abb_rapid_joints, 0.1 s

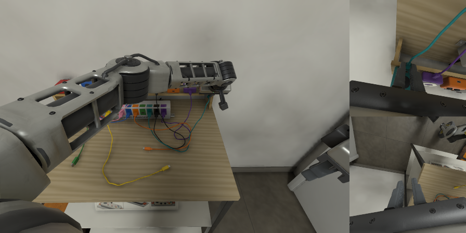R joints 84 54 -79 122 88 -88 16, 392 -167 194, 11 14 -98, -78 63 0, 19. L joints 83 9 -97 50 51 -67 77, 690 139 125, 57 28 -78, -43 90 1, 11. Torso joints 464. Base. Head 25 42. Camera 116 35 504, 67 31 -67, 42 -91 0
T_ROB_R: MoveAbsJ [84.2,54.0,-78.7,121.6,87.7,-87.6,15.9], vmax, fine, tool0;
T_ROB_R: g_MoveTo 18.8;
T_ROB_L: MoveAbsJ [82.9,9.4,-96.5,49.6,50.8,-67.4,77.5], vmax, fine, tool0;
T_ROB_L: g_MoveTo 11.0;
Set_torso [463.8];
Set_base [0.0,0.0,0.0];
Set_head [24.9,42.1];

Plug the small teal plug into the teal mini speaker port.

T_ROB_L: MoveAbsJ [82.9,8.8,-96.1,47.1,51.4,-66.5,75.6], vmax, fine, tool0;
T_ROB_L: g_MoveTo 0.0;
